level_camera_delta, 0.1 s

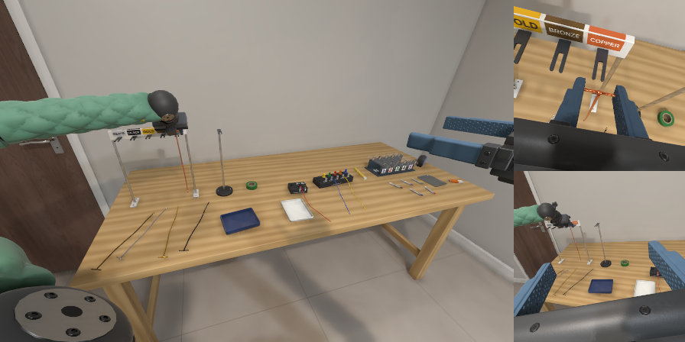R 269 98 297, -55 7 83, 83 -5 55, 110. L -324 264 796, -20 64 74, 97 0 26, 34. Camera 630, 0 48 87, 100 0 0

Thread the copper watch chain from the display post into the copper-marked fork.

R500500500500500500500 L500500500500500500466
